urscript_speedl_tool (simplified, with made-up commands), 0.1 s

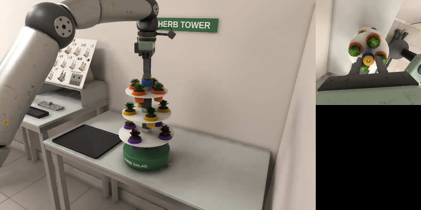R -36 184 819, 0 100 1, -8 1 -100, 42. Base. Camera 560, 1 35 94, 100 -2 0

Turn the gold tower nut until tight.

speedl(in_tool([0.000, 0.000, 0.000, 0.00, 0.01, -0.11]), a=5)
rq_move(158)
set_base([0.000, 0.000, 0.00])
